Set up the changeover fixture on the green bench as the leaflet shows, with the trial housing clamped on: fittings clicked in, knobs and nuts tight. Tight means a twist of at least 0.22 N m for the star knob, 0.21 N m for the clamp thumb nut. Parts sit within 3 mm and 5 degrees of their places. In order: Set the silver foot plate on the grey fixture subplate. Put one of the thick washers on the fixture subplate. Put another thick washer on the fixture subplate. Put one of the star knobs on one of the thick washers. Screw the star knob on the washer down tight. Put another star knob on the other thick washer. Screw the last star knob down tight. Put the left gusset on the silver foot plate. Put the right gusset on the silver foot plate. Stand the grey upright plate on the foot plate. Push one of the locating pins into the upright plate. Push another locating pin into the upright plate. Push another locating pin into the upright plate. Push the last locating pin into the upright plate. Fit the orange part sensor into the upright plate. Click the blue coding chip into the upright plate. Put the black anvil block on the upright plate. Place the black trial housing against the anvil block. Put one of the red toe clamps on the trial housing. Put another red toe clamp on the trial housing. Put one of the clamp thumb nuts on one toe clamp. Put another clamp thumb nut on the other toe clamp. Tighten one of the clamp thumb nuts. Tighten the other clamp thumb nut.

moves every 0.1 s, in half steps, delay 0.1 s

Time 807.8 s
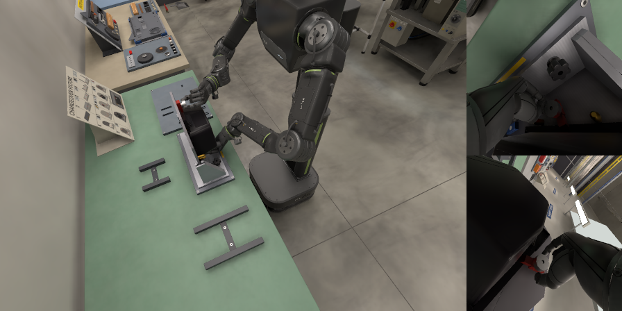C555 R443630402407500462537479410021t509518603i514565605m506537554r492535548l481534544e475647513 L449685387407493463511401490000t507449593i513450603m506461554r492464547l482465543e536637350

Ri499498500m500500505l501498503 L507498497500500500500
Rt502500501i499498501m499500505l500499502 Lm500501499
Rr500500502l500499502
Rm500500502r500500502 L506494495t509487489i510536473
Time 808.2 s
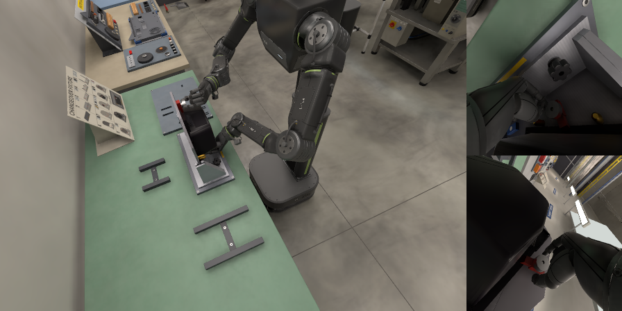C555 R443630402407501462537479410023t512515604i513564605m505537561r491534553l482532548e475647513 L449685387407494463510401490000t508449594i514452603m506460553r492464547l482465543e536637351

Rl500500501 Lt509487488
Rl500500501 Lt508488488i510535474r500499499
L506492495t507494494i508530482m500500498r500499498l500499498
Lt506500499i507523489
Lt505506503i504517494r500499498
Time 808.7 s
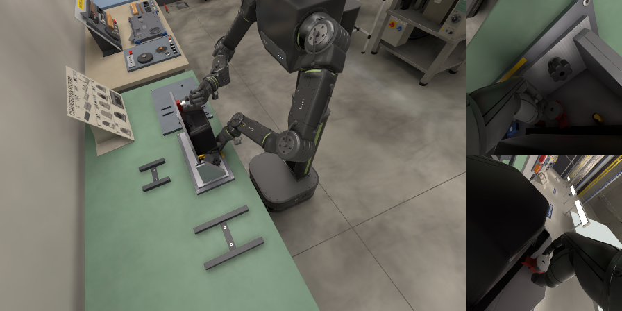C555 R443630402407501462537479410022t512515605i513563606m505537562r492534555l482532549e475647513 L449686387407494464510401490000t508451593i514454603m506460552r492464546l482465542e536637351

Lt504512505i503508498m500499498l500499499
Lt504518507i502500502r499499498
Lt504519507i502498502m500501500r499500501l500500501
Rt500499500i500501500 Lt504502502i503515494m500502503r500501503l501502503
